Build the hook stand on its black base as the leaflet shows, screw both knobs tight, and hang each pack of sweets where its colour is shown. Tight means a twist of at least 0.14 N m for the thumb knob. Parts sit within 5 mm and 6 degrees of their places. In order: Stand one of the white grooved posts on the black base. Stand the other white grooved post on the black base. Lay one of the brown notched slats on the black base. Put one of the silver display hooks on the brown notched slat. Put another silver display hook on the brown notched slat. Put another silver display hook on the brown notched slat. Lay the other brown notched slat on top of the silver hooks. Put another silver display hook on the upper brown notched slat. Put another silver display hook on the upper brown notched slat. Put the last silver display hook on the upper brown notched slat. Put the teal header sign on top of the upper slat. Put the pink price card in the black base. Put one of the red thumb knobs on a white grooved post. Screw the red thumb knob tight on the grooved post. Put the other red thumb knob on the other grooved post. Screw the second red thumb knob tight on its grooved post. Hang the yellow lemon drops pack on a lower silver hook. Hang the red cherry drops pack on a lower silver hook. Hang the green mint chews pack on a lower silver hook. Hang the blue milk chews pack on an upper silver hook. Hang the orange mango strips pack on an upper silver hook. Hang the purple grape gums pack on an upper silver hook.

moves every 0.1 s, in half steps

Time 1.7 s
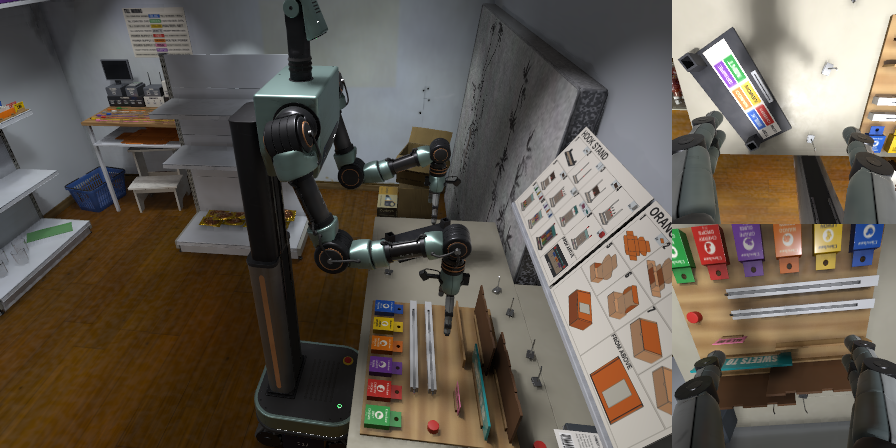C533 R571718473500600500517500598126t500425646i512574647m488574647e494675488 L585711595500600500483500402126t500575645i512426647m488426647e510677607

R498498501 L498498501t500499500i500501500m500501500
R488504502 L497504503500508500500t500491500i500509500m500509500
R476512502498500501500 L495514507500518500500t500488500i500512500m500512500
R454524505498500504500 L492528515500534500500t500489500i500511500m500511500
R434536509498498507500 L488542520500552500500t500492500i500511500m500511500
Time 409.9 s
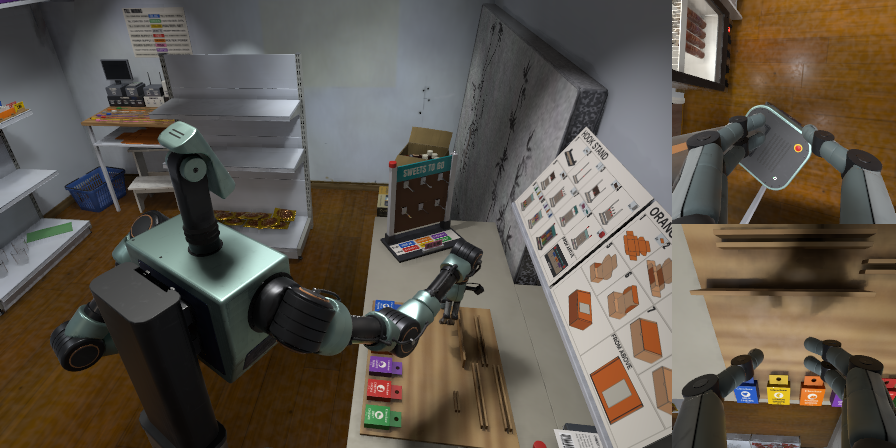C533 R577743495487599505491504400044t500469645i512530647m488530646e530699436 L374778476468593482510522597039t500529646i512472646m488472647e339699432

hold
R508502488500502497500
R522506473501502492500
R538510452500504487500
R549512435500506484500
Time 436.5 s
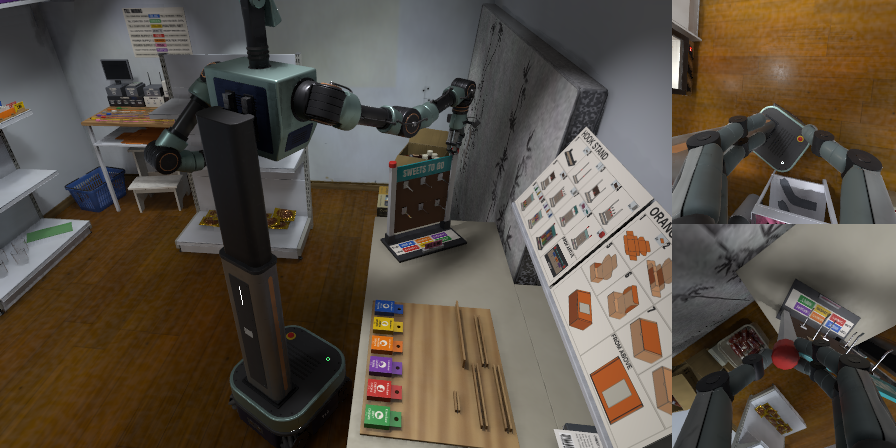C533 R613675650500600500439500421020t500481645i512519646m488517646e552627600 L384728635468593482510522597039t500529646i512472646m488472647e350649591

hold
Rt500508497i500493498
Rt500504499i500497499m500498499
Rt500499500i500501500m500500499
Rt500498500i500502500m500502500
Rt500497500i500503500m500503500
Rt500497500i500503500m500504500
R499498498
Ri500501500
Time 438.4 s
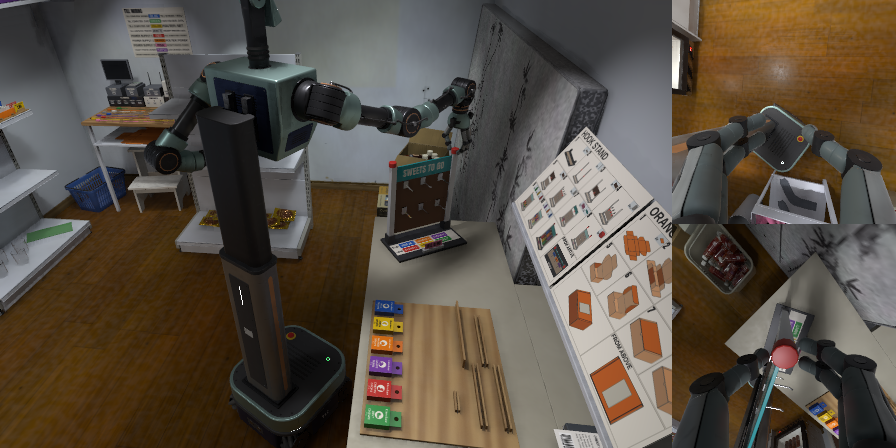C533 R613675650500600500575500434032t500475645i512524647m488524646e552627599 L384728635468593482510522597039t500529646i512472646m488472647e350649591

R497498497500388500500
R497498497500388500500
R498498494500388500500
R499498496500386500500
R497498497500388500500
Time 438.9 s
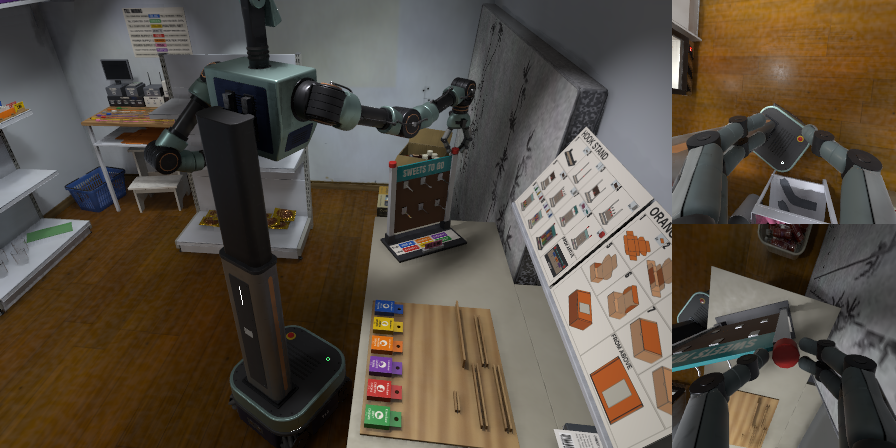C533 R613675649500600500595500530032t500475645i512524647m488524646e552628599 L384728635468593482510522597039t500529646i512472646m488472647e350649591

R497496497500386500500
R497498497500388500500
R499498498500386500500
R499498498500384500500
R499496498500384500500
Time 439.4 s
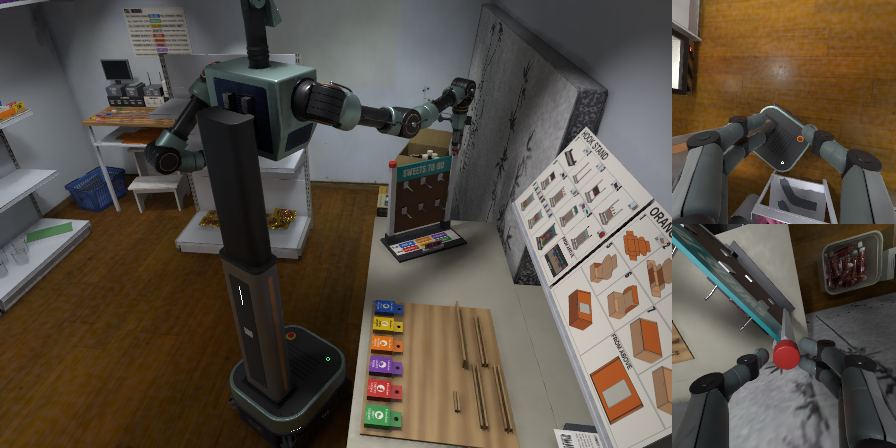C533 R613675649500600499523501597032t500475645i512524647m488524646e552628599 L384728635468593482510522597039t500529646i512472646m488472647e350649591

R500498497500386500500
R500498497500386500500
R499498498500388500500
R497498500500388500500
R497498500500386500500
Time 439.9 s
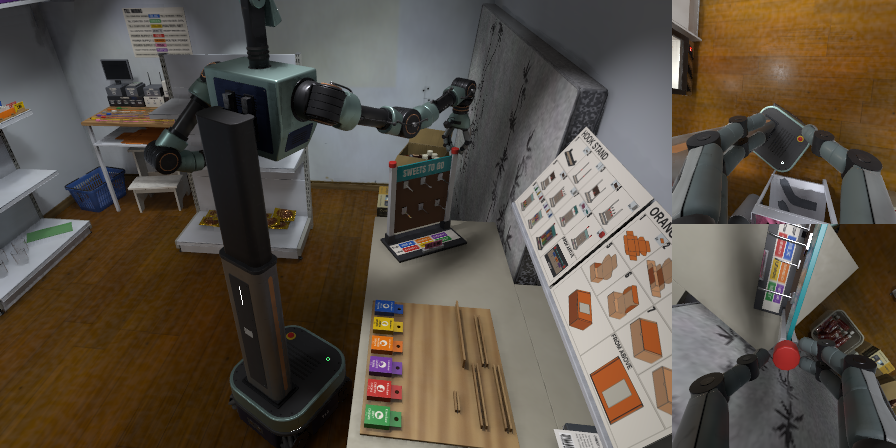C533 R613675649500600500428500569032t500475645i512524647m488524646e552628599 L384728635468593482510522597039t500529646i512472646m488472647e350649591

R497498500500386500500
R500496500500386500500
R500496500500384500500
R497498500500390500500
R496498498500418500500
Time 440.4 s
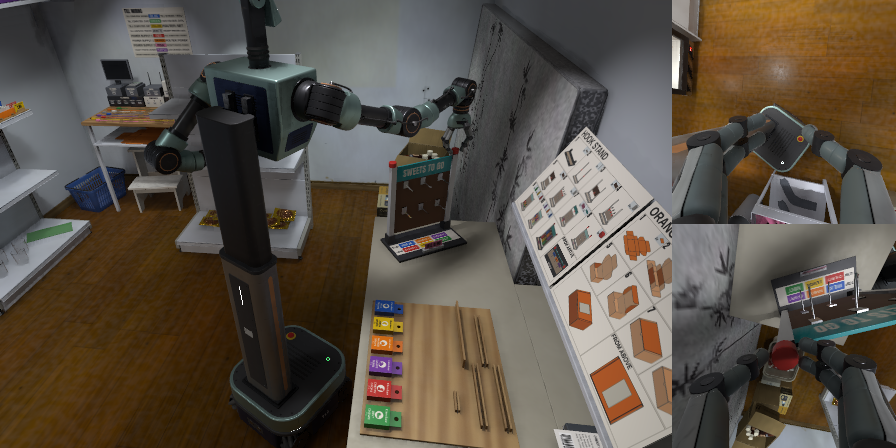C533 R613675649500600500404500472032t500475645i512524647m488524646e552627599 L384728635468593482510522597039t500529646i512472646m488472647e350649591

R496498498500464500500
hold
R499498498
hold
hold
